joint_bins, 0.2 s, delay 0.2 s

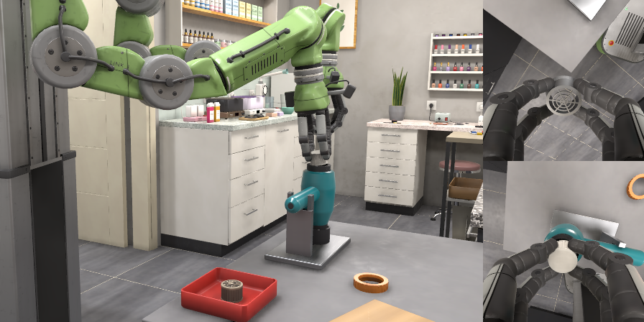R joints -32 1 64 51 129 135 -101, 509 68 207, 15 9 -99, -12 -99 -11, 11, tips 19 -14 146, 18 13 145, -18 13 145, -18 -14 146. L joints 11 -6 87 34 115 153 120, 519 286 242, 0 0 -100, -96 -26 0, 21, tips 19 19 146, 18 -18 146, -18 -17 146, -18 18 145. Torso joints 793. Base. Camera 500 -1017 364, -14 98 -16, 99 14 1

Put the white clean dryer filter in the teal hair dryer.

127 143 123 110 122 134 123 1 128 128 128 128 128 128 128 128 128 128 128 128 128 127 129 128 128 128 128 13 128 128 128 128 128 128 128 128 128 128 128 128 128 128 128 128
